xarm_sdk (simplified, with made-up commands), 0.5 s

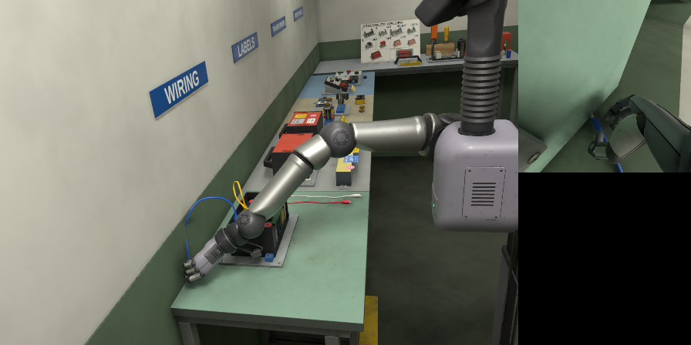R 704 101 877, 82 -30 -49, 24 95 -17, 13, tips 14 22 90, 14 57 92, 5 37 62, -9 34 55. Base. Camera 236 927 1523, 27 -87 -40, -96 -24 -12
arm.set_servo_cartesian([704.1, 101.2, 876.6, -160.5, 58.7, -177.4])
arm.set_gripper_position(133)
arm.move_thumb(13.9, 21.8, 90.1)
arm.move_index(14.2, 57.5, 91.6)
arm.move_middle(5.2, 36.5, 62.2)
arm.move_ring(-8.7, 33.9, 55.3)
base.move(0.0, 0.0, 0.0)

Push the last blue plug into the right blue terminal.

arm.set_servo_cartesian([711.1, 98.6, 865.4, -160.5, 58.7, -177.3])
arm.set_gripper_position(134)
arm.move_thumb(13.8, 20.8, 90.1)
arm.move_index(13.8, 57.5, 91.5)
arm.move_middle(5.2, 36.8, 61.7)
arm.move_ring(-8.7, 33.3, 54.5)
